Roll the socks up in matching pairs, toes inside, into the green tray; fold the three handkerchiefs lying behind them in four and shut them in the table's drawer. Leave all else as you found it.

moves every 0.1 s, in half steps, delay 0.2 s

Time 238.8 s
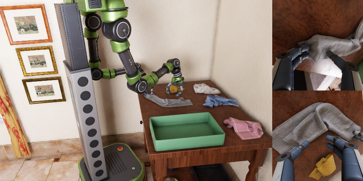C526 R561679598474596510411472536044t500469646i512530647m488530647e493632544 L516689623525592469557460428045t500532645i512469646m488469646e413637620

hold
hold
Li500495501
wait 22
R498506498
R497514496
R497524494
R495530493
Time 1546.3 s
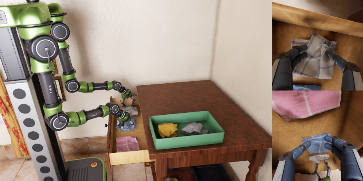C526 R468715550498590543400495505036t500473646i512526646m488526646e386644474 L471720635508598519599490514055t500536646i512465647m488465647e374644587

L488474496501504494500
L488474496501504494500
L488478496501504496500
L490482497501504496500
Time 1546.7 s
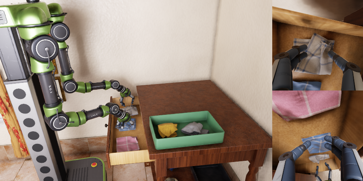C526 R468715550498590543400495505036t500473646i512526646m488526646e386644474 L470716635512597519598486511056t500537646i512464647m488464647e371644585

hold
hold
hold
hold
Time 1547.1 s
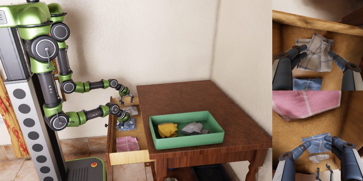C526 R468715550498590543400495505036t500473646i512526646m488526646e386644474 L469713635514597519598484509056t500537646i512464647m488464647e368644584

L501498496500502498500t500496500i500504500m500505500
L503498492498504498500t500495500i500505500
L506500489496506497500t500495500i500505500m500505500
L508502487494508497500t500496499m500503499
L510504485494510497500t500488497i500510498m500510498
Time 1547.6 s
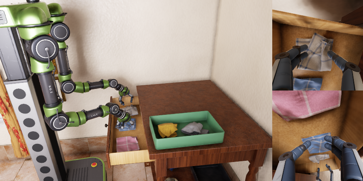C526 R468715550498590543400495505036t500473646i512526646m488526646e386644474 L469713634515597519598483508050t500534646i512467647m488467647e368644584

L513506484492512497500t500495499i500504499m500504499
L513508484492512497500t500501501i500499500m500499501
L514510486492512497500i500496501m500496501
L514512488492512497500t500504501i500497501
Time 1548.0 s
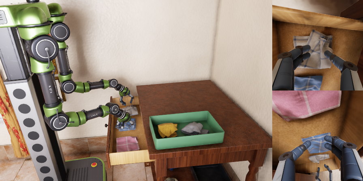C526 R468715550498590543400495505036t500473646i512526646m488526646e386644474 L471714632517597515598482504034t500525644i512474646m488474646e369644584

L514514490492512497500
L511516492492512499500
L511516494492512499500
L511516496492512501500
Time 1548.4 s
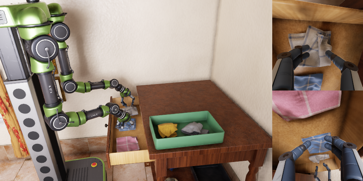C526 R468715550498590543400495505036t500473646i512526646m488526646e386644474 L473716630520598510598480499042t500530646i512470647m488471647e371644585

L512518498491512503500
L512520500493510505500
L512524500495508509500
L512526502495508509500
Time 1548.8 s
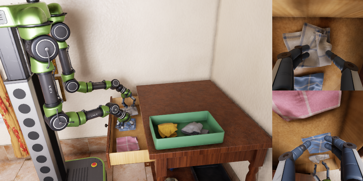C526 R468715550498590543400495505036t500473646i512526646m488526646e386644474 L475719629520598504598480493043t500530646i512470647m488471647e374644587

L512526502495508509500
L510522502497506508500
L506518501497506508500
L504512499
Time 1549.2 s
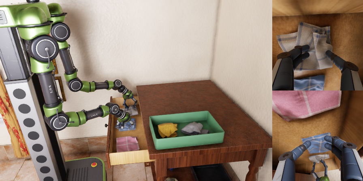C526 R468715550498590543400495505036t500473646i512526646m488526646e386644474 L477723629515599500598485489043t500530646i512470647m488471647e380644590

hold
hold
L500498500
hold
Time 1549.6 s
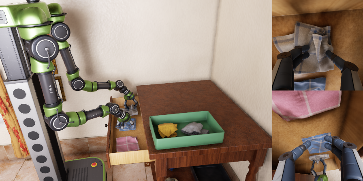C526 R468715550498590543400495505036t500473646i512526646m488526646e386644474 L478725629512599499598488487043t500530646i512470647m488471647e383644592

hold
L498500500500500502500
L496500499501500504500
L496502499501500508500
L496504499502500510500
L496504499502500512500
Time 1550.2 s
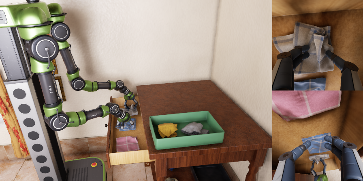C526 R468715550498590543400495505036t500473646i512526646m488526646e386644474 L478725629511599499598489487043t500530646i512470647m488471647e383644592

L494506497502500512500
L494504497502500512500
L494504497502500512500
L496504499500498512500
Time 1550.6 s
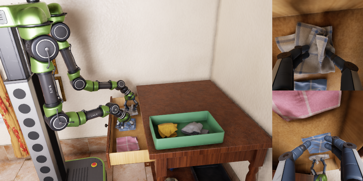C526 R468715550498590543400495505036t500473646i512526646m488526646e386644474 L477726629505600500599495487043t500530646i512470647m488471647e385643593

L496504499500500510500
hold
L496502499501500504500
hold
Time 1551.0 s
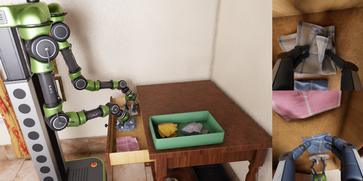C526 R468715550498590543400495505036t500473646i512526646m488526646e386644474 L477727629499600500599501487043t500530645i512470647m488471647e387643594

hold
hold
hold
hold
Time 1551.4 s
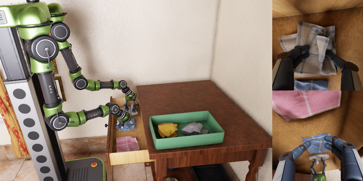C526 R468715550498590543400495505036t500473646i512526646m488526646e386644474 L477727629497600501599503487043t500531645i512470647m488471647e388643594

hold
hold
hold
hold
L498500500
hold
L498502500
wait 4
L494502499500498500500t500502500i500498500m500498500
L492502499498496500500t500504500i500496500m500496500
Lt500505501
L492502499498494500500t500505501i500496500m500496500
L490502498500494500500t500506501i500497500m500496500
L490502497500494500500t500507500i500496500m500496500
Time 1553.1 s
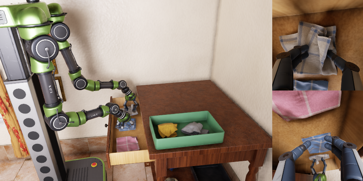C526 R468715550498590543400495505036t500473646i512526646m488526646e386644474 L476727629498600500599502489048t500533645i512468647m488468647e387643594

L490502497500494500500t500508500i500496500m500496500
L492502497500494500500t500508500i500496500m500497500
L492502499500494500500t500508500i500496500m500496500
L492502499500494500500t500508500i500495500m500495500
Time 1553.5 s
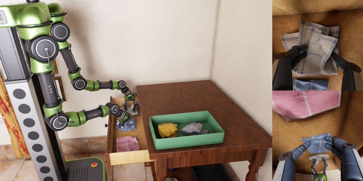C526 R468715550498590543400495505036t500473646i512526646m488526646e386644474 L475727629498600500600502492057t500538646i512464647m488464647e386643593

L490502497500494500500t500507499i500494500
L490500497500494500500t500508499i500493500m500495500
L490500497500494500500i500493500
L492500497500494500500t500504500i500494500m500496500
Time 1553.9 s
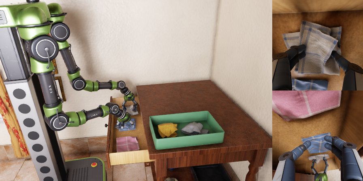C526 R468715550498590543400495505036t500473646i512526646m488526646e386644474 L474727629499600500600501495068t500545645i512460647m488460647e385644592

Lt500501500
L496500497t500499501i500499500m500501500
Lt500491501i500507500m500507500
Lt500482499i500513499m500513499
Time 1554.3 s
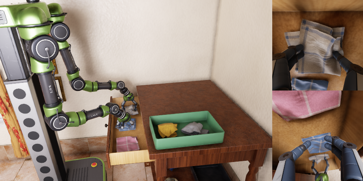C526 R468715550498590543400495505036t500473646i512526646m488526646e386644474 L473727629498600499600502498078t500550645i512454647m488456646e383644592

Lt500476497i500518498m500517498
Lt500482497
Lt500490499i500511499m500510499
Lm500506500
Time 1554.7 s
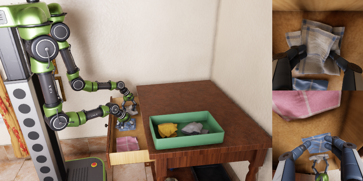C526 R468715550498590543400495505036t500473646i512526646m488526646e386644474 L473727628499600499600501498052t500535644i512465646m488467646e383644591

Lt500500501i500504501m500504501
Lt500501501
Lt500501501
Lt500501501
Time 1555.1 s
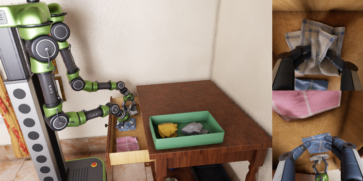C526 R468715550498590543400495505036t500473646i512526646m488526646e386644474 L473728628498600499600502498033t500526643i512475645m488476645e383644591

hold
Lt500501501i500500501m500500501
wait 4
L496502499502498498500t500508502i500493502m500492502
Lt500524502i500476502m500474502
Lt500535500i500463500m500462500
L494504499500498500500t500533498i500464498m500463498
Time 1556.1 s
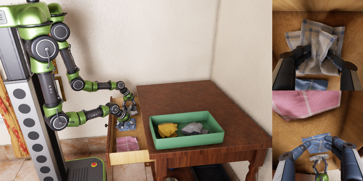C526 R468715550498590543400495505036t500473646i512526646m488526646e386644474 L473727629499600500600501499039t500530646i512473647m488474647e383644591

Lt500526496i500470495m500469495
L494504499500498500500t500513498i500480495m500479495
L496500499500498500500t500504499i500490497m500486496
L496498499t500497501i500502501m500501500
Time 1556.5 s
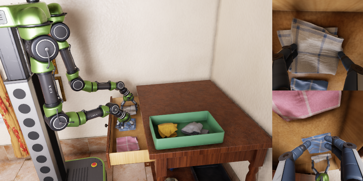C526 R468715550498590543400495505036t500473646i512526646m488526646e386644474 L472728629499600500600501500116t500567645i512434646m488434646e383644591

L496498499500498500500t500492502i500510503m500509503
L496498499500498500500t500486503i500515504m500516504
L496498499500496500500t500481503i500518503m500518504
Lt500487502i500512502m500512502
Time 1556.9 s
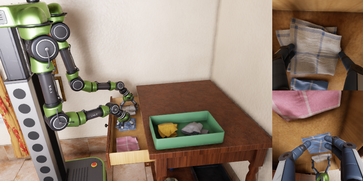C526 R468715550498590543400495505036t500473646i512526646m488526646e386644474 L472728629499600500600501501115t500565646i512434646m488432646e382644591

L496500499t500495500i500506501
L496502499t500501499i500502500m500503500
L496502499500498498500t500503498i500501499m500501499
Lt500503499i500500499
L496502499500498498500t500502499i500500499
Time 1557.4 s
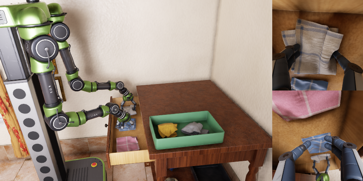C526 R468715550498590543400495505036t500473646i512526646m488526646e386644474 L471727629498600500600502502090t500552647i512445648m488444648e382644591

L496502499500498500500i500501500m500502500
Lm500501500
L496500497500498500500m500501500
L496500497500498498500
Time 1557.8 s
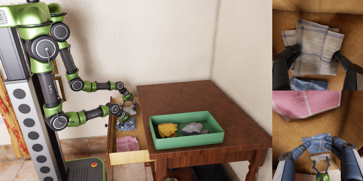C526 R468715550498590543400495505036t500473646i512526646m488526646e386644474 L471727629499600500600501503092t500554646i512446647m488445647e381644591

L494500497500496498500
hold
L494496499
L496492499
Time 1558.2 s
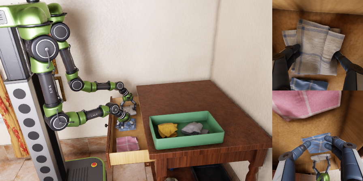C526 R468715550498590543400495505036t500473646i512526646m488526646e386644474 L471727629499600500600501504091t500554646i512447647m488445647e381644590

L494486499
L494480499t500501500
L492476499
L490472498t500509500i500491500m500492500
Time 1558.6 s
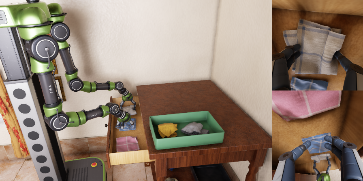C526 R468715550498590543400495505036t500473646i512526646m488526646e386644474 L470727629499600500600501505091t500554646i512447647m488445647e380644590

L490472498t500510500i500489500m500491500
L490474498i500491499
L492480499
hold
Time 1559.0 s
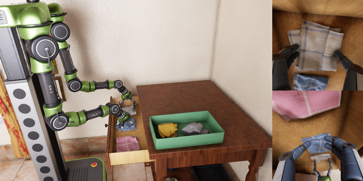C526 R468715550498590543400495505036t500473646i512526646m488526646e386644474 L469723629499600500600501505104t500561646i512440647m488440647e378644589

hold
hold
hold
L499496504500502500500t500493499i500509500m500507499
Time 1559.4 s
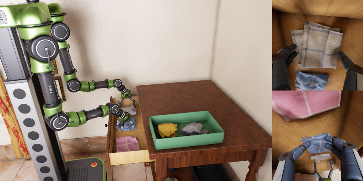C526 R468715550498590543400495505036t500473646i512526646m488526646e386644474 L468721629499600500600501505111t500565646i512436646m488437647e377644588

L499494506498502498500t500489499i500512500m500511499
L500492512499504496500t500489500i500512500m500511500
L502490516499506494500t500488500i500512500m500513500
L501490518499508494500t500495501i500504501m500504501
L503490521499508494500t500484499i500512500m500512500
